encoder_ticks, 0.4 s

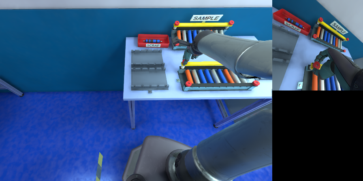R joints 10 15 24 103 -28 29 32, 566 91 90, 0 0 -100, 100 0 0, 20, tips 16 30 123, 23 65 124, 6 66 125, -10 40 63, -21 40 57. Torso joints 508. Base. Camera 7 178 573, 50 18 -85, 34 -94 0
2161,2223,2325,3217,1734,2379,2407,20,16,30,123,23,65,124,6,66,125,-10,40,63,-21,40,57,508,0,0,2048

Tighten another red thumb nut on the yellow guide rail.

1961,2248,2191,3170,1550,2566,2879,5,17,56,113,22,51,120,6,50,118,-10,40,59,-21,40,53,508,0,0,2048
